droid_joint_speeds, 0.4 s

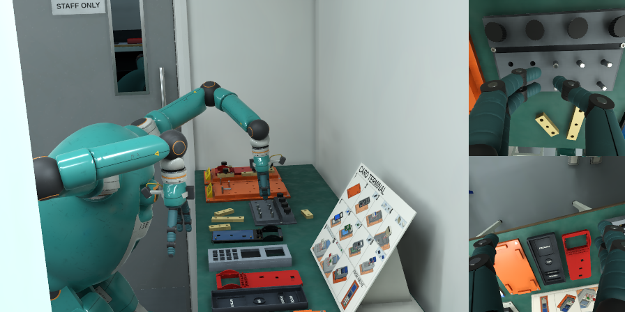R joints 121 120 -79 134 114 -93 -49, 326 -368 171, 0 1 -100, 0 100 1, 126, tips 0 -75 146, 12 74 147, -12 74 147. L joints 132 81 -110 113 -81 71 -30, 493 275 70, 7 7 -100, 10 -99 -6, 15, tips 0 17 145, 12 -15 147, -12 -15 146. Torso joints 384. Base. Camera 640 -1674 720, -12 96 -25, 99 12 -4

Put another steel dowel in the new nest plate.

[0.00, 0.00, 0.00, 0.00, 0.00, 0.00, 0.00, 0.00, 0.000, 0.000, 0.000, 0.000, 0.000, 0.000, 0.000, 0.000, 0.000, -0.11, -0.14, -0.03, -0.06, -0.08, -0.13, 0.07, 0.88, 0.000, 0.000, 0.000, 0.000, 0.000, 0.000, 0.000, 0.000, 0.000, -0.001, 0.000, 0.000, 0.000]
